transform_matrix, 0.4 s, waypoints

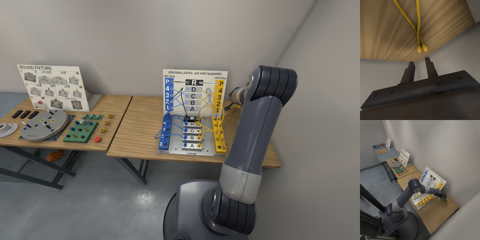R 665 -213 76, 53 -45 -72, 64 77 -1, 30. Base. Camera 17 158 662, 63 4 -78, 6 -100 0
matrix: -0.556 0.642 0.528 0.665 0.460 0.767 -0.448 -0.213 -0.692 -0.006 -0.722 0.076; gripper: 0.030
base: 0.000 0.000 0.000

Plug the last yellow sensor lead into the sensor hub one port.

matrix: -0.486 0.776 0.402 0.695 0.586 0.631 -0.509 -0.236 -0.649 -0.011 -0.761 0.070
